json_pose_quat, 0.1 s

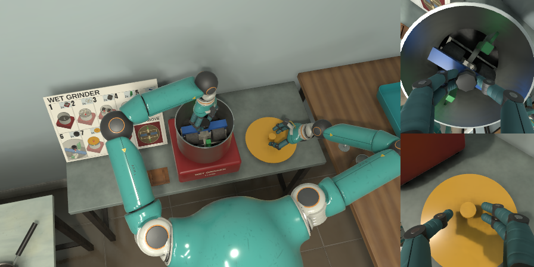R 464 -295 45, 36 51 -78, 81 -59 0, 51, tips 0 -35 145, 12 34 147, -12 34 147. L 478 5 248, -2 0 -100, 52 -85 -1, 30, tips 0 24 145, 12 -23 146, -12 -24 146. Base. Camera -155 161 1402, 45 -10 -89, -19 -98 1
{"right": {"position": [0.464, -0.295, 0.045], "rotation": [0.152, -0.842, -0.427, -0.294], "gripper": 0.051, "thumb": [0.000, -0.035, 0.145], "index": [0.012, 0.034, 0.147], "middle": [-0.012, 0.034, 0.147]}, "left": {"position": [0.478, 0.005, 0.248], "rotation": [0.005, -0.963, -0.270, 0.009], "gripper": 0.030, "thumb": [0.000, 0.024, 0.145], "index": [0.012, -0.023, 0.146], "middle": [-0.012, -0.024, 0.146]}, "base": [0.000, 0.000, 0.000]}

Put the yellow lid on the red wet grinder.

{"right": {"position": [0.466, -0.290, 0.037], "rotation": [0.151, -0.842, -0.427, -0.294], "index": [0.012, 0.034, 0.146]}, "left": {"position": [0.477, 0.005, 0.249], "rotation": [0.005, -0.999, -0.040, 0.006], "gripper": 0.015, "thumb": [0.000, 0.000, 0.135], "index": [0.012, -0.004, 0.140], "middle": [-0.012, -0.003, 0.139]}}
